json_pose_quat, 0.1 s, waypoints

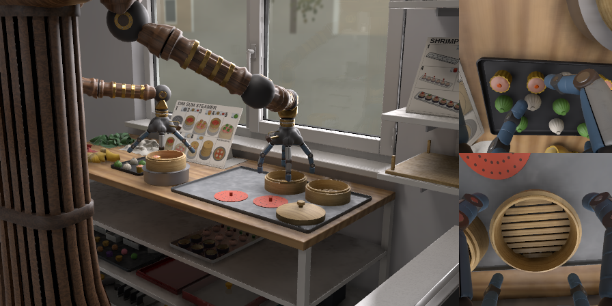R 712 -473 83, 0 0 -100, 86 52 0, 186, tips 0 -103 179, 103 0 179, 0 103 179, -103 0 179. L 708 167 62, -3 3 -100, -77 -64 0, 46, tips 0 33 179, 146 0 158, 0 -33 179, -146 0 157. Base. Camera -1127 -1369 670, 82 52 -25, 53 -85 0
{"right": {"position": [0.712, -0.473, 0.083], "rotation": [0.003, -0.492, -0.870, 0.000], "gripper": 0.186, "thumb": [0.000, -0.103, 0.179], "index": [0.103, 0.000, 0.179], "middle": [0.000, 0.103, 0.179], "ring": [-0.103, 0.000, 0.179]}, "left": {"position": [0.708, 0.167, 0.062], "rotation": [0.008, -0.905, 0.426, 0.020], "gripper": 0.046, "thumb": [0.000, 0.033, 0.179], "index": [0.146, 0.000, 0.158], "middle": [0.000, -0.033, 0.179], "ring": [-0.146, 0.000, 0.157]}, "base": [0.000, 0.000, 0.000]}

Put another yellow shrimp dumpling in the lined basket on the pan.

{"left": {"position": [0.705, 0.166, 0.038], "rotation": [0.007, -0.903, 0.430, 0.018]}}
